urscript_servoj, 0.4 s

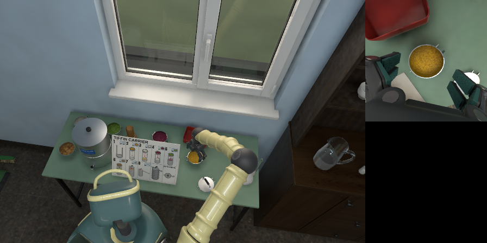R joints 117 7 41 96 122 47 84, 736 53 98, 0 0 -100, -34 -94 0, 112. Torso joints 646. Base. Camera -87 -304 1735, 50 28 -82, 54 -84 4
servoj([2.0394, 0.1203, 0.7091, 1.6683, 2.1248, 0.8156, 1.4590])
rq_move(0)
set_torso([0.646])
set_base([0.000, 0.000, 0.0000])

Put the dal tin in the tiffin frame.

servoj([2.0275, 0.1137, 0.7046, 1.6610, 2.1186, 0.8092, 1.4602])
set_base([0.000, 0.000, 0.0002])
